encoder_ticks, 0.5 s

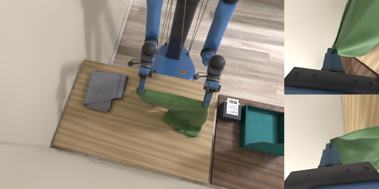R joints -7 32 113 -6 -83 -86, 711 -161 368, 89 0 -45, -45 0 -89, 3. L joints -3 32 114 -3 -83 92, 710 192 368, 89 0 -45, -45 0 -89, 3. Torso joints 632. Base. Camera 1038 -59 1280, -32 -9 -94, -23 97 -2
1967,2414,3338,1977,1109,1068,3,2013,2410,3347,2018,1108,3090,3,632,0,0,2048

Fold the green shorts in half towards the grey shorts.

1981,2591,3169,1989,1125,1060,0,2014,2588,3179,2016,1120,3095,3,632,0,0,2048
